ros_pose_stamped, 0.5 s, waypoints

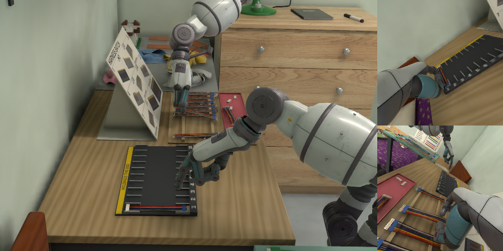R 597 -261 50, 0 5 -100, 11 99 5, 7, tips 24 38 133, 26 76 136, 9 55 79. L 524 266 77, -2 1 -100, -100 -1 2, 0, tips 44 -96 117, 40 -136 150, 7 -50 81. Base. Camera 594 1237 697, -1 -91 -42, -100 0 3
right_pose: {position: {x: 0.5968, y: -0.2614, z: 0.0499}, orientation: {x: -0.055, y: -0.998, z: -0.027, w: 0.001}}
right_gripper: {position: 0.0074}
right_thumb: {thumb_x: 0.0242, thumb_y: 0.0377, thumb_z: 0.1332}
right_index: {index_x: 0.0262, index_y: 0.0765, index_z: 0.1361}
right_middle: {middle_x: 0.0088, middle_y: 0.0546, middle_z: 0.0793}
left_pose: {position: {x: 0.5244, y: 0.2665, z: 0.0772}, orientation: {x: 0.711, y: -0.703, z: -0.010, w: 0.001}}
left_gripper: {position: 0.0000}
left_thumb: {thumb_x: 0.0439, thumb_y: -0.0958, thumb_z: 0.1170}
left_index: {index_x: 0.0402, index_y: -0.1363, index_z: 0.1498}
left_middle: {middle_x: 0.0072, middle_y: -0.0497, middle_z: 0.0805}
base: {forward: 0.0000, left: 0.0000, turn_left: 0.000}

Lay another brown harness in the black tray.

right_pose: {position: {x: 0.6166, y: -0.1814, z: 0.0851}, orientation: {x: -0.055, y: -0.998, z: -0.027, w: 0.001}}
right_gripper: {position: 0.0000}
right_thumb: {thumb_x: 0.0255, thumb_y: 0.0499, thumb_z: 0.1284}
right_index: {index_x: 0.0282, index_y: 0.0645, index_z: 0.1291}
right_middle: {middle_x: 0.0088, middle_y: 0.0560, middle_z: 0.0782}
left_pose: {position: {x: 0.5246, y: 0.2665, z: 0.0779}, orientation: {x: 0.711, y: -0.703, z: -0.009, w: 0.001}}
left_thumb: {thumb_x: 0.0438, thumb_y: -0.0960, thumb_z: 0.1168}
left_index: {index_x: 0.0404, index_y: -0.1356, index_z: 0.1494}
left_middle: {middle_x: 0.0073, middle_y: -0.0498, middle_z: 0.0804}
base: {forward: -0.0001, left: 0.0000, turn_left: 0.000}
